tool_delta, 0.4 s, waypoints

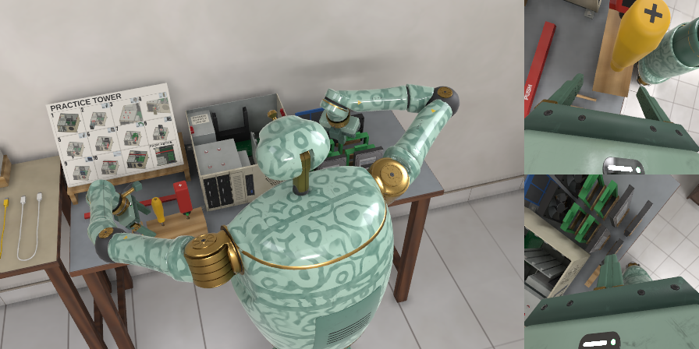R 185 1159 1306, 15 94 30, 89 0 -45, 0. L -450 1362 1166, 51 84 16, 30 0 -95, 96. Base. Camera 2238, -4 70 71, 100 6 0

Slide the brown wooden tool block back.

R500500500 L485503553500500500500 B500500500
